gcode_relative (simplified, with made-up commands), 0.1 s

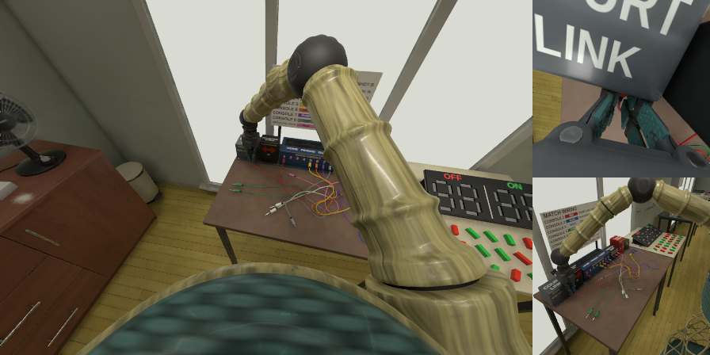R 860 125 53, -2 0 -100, -17 -99 1, 12. Base. Camera 128 5 698, 67 4 -74, 6 -100 0

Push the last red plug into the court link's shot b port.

G91 G1 X0.0 Y0.0 Z0.0 A0.0 B0.0 C0.0 S0.3
